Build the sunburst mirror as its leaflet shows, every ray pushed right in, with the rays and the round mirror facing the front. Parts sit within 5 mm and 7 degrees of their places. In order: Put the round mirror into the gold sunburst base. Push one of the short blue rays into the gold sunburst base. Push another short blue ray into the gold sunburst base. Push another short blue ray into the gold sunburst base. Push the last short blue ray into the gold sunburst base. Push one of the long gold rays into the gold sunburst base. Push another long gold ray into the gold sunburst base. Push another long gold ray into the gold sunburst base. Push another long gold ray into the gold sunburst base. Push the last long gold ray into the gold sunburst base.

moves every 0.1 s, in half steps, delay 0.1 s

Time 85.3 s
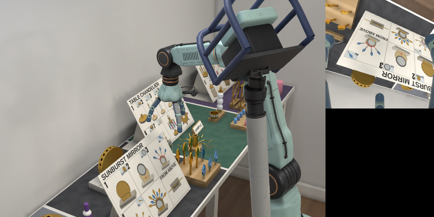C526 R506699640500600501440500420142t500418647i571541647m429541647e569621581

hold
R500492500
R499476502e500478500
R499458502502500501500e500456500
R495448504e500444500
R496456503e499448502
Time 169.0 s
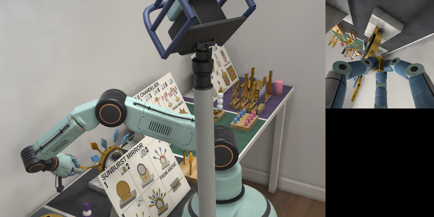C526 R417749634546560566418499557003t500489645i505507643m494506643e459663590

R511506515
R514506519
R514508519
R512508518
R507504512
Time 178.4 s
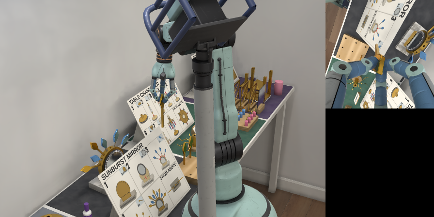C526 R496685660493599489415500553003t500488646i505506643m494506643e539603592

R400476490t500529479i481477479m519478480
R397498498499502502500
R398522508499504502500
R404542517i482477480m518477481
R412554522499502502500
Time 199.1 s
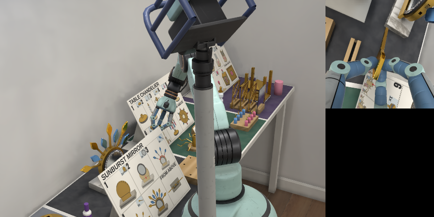C526 R492745710461583460422493562002t500488645i505506644m495506643e529645661

R446512504469504520500
R442512504472504520500
R441514501477502516500
R450512499485502511500
R470508499
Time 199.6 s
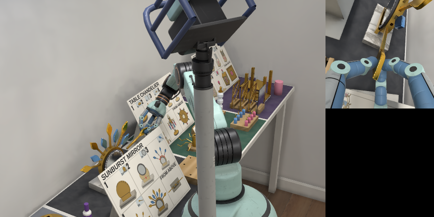C526 R476748710448563442424497565002t500488645i505506644m495506643e525666671

R489502498497500501500
hold
hold
R497504498499500502500
R491508492499498502500
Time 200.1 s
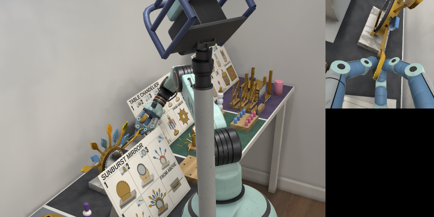C526 R474748710448562441424497565002t500488645i505506644m495506643e523670671

R490508490
R490506490500498500500
R488506492498496499500
R486506493498494499500
R484506492498494499500
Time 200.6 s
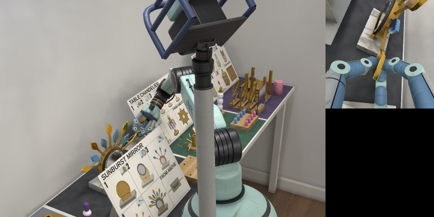C526 R471750707449561439422498563002t500488645i505506644m495506643e522671671

R485506487498494499500
R484506484
R484506484500496500500
R490504490
hold
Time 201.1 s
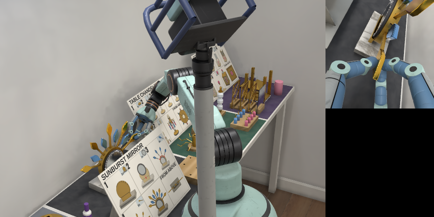C526 R466752704453561436419499559002t500488645i505506644m495506643e518672671

R500500500
hold
Rt500520488i478485481m521486482
Rt500507497i492494495m508495495
Rt500499500i501500500m499500500
Rt500497500i502501500m497501500
Rt500496500i504502500m496502500
Rt500491500i510504501m491504501
Rt500490501i512505502m490504502
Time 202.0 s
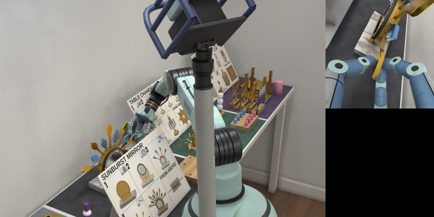C526 R466752704453561436419499559008t500484645i507507644m492507644e518672670

Rt500495501
R502496501t500500501m495502502
R505476506i502500501m497501501
R508454513t500501500
R512440518i501500500
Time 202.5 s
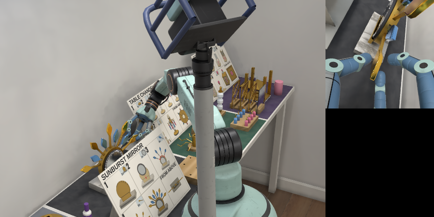C526 R467750704453561436419499559029t500477647i519512646m481512646e518671670

R519434522
R529426532
R541424540
R541434540
R532448531
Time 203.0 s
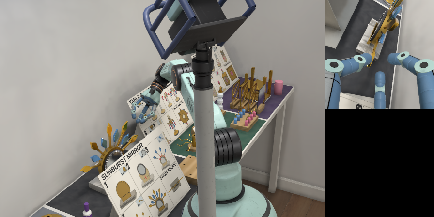C526 R474731712453561437419499559030t500477647i520512646m481512646e523668671

R516472516
hold
R500500500
hold
hold
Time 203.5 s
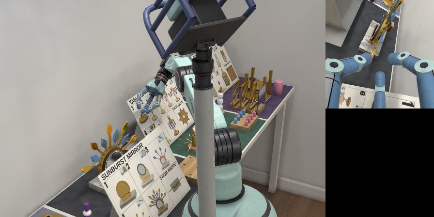C526 R478724716453561436419499559030t500477647i520512646m481512646e526670672

hold
hold
hold
hold
hold
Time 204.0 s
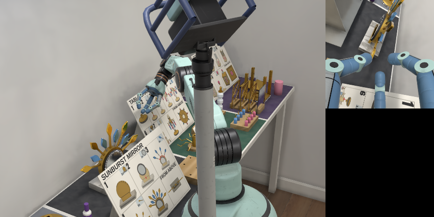C526 R478724716453561436419499559030t500477647i520512646m481512646e526670672

hold
hold
hold
hold
hold
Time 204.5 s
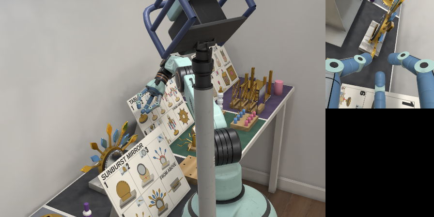C526 R478724716453561436419499559030t500477647i520512646m481512646e526670672

done
